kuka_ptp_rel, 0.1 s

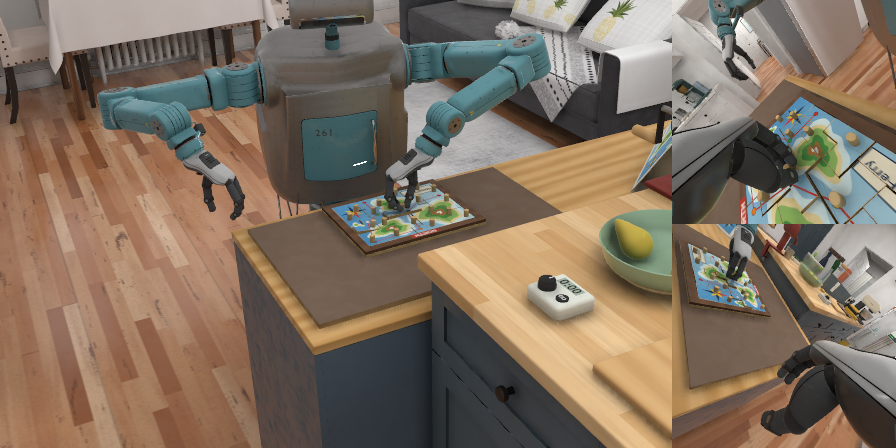R joints 104 82 -79 114 103 -63 -15, 500 -331 119, 0 0 -100, 71 71 0, 50, tips 15 14 124, 24 79 125, 7 80 125. L joints 123 44 -115 118 104 -36 -15, 467 84 50, 1 0 -100, -17 99 0, 4, tips 15 -37 125, 24 -55 125, 6 -58 125. Torso joints 152. Base. Camera 2191 -370 968, -87 15 -48, 20 98 -6

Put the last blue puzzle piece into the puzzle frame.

L: PTP_REL {A1 -0.21, A2 -0.16, A3 -0.06, A4 -0.14, A5 -0.21, A6 0.17, A7 0.06}
L: GRIP(0.0)
